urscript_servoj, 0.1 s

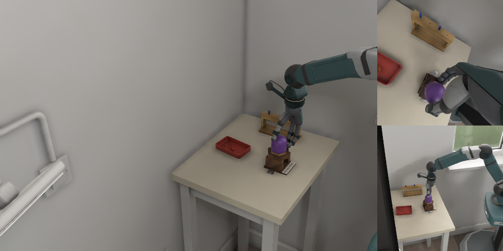R joints -2 25 93 62 91, 583 56 100, -2 60 -80, 3 -80 -60, 67, tips 15 6 124, 21 88 126, 4 87 125. Torso joints 473. Camera -292 991 923, 72 -46 -51, -56 -82 -5
servoj([-0.0436, 0.4412, 1.6157, 1.0863, 1.5809])
rq_move(78)
set_thumb([0.015, 0.006, 0.124])
set_index([0.021, 0.088, 0.126])
set_middle([0.004, 0.087, 0.125])
set_torso([0.473])

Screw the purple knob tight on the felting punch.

servoj([-0.0417, 0.4420, 1.6162, 1.0089, 1.1691])
